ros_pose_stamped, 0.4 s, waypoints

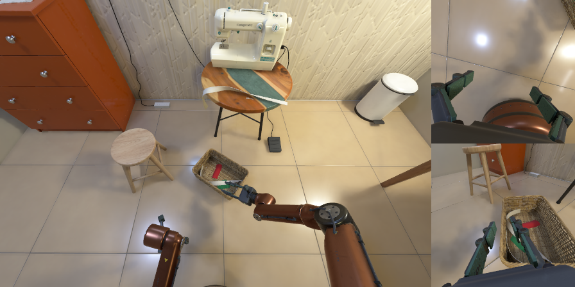R 755 -67 224, 46 74 -48, 88 -44 16, 40. L 459 221 281, 0 0 -100, 0 -100 0, 138. Camera 402 0 1276, 54 0 -84, 0 -100 0
right_pose: {position: {x: 0.7551, y: -0.0668, z: 0.2239}, orientation: {x: -0.710, y: -0.486, z: -0.466, w: 0.205}}
right_gripper: {position: 0.0399}
left_pose: {position: {x: 0.4594, y: 0.2209, z: 0.2809}, orientation: {x: 1.000, y: 0.000, z: -0.001, w: 0.000}}
left_gripper: {position: 0.1380}

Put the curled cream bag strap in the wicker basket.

right_pose: {position: {x: 0.8726, y: -0.1361, z: 0.2930}, orientation: {x: -0.665, y: -0.627, z: -0.406, w: 0.029}}
left_pose: {position: {x: 0.4595, y: 0.2209, z: 0.2809}, orientation: {x: 1.000, y: 0.000, z: -0.001, w: 0.000}}
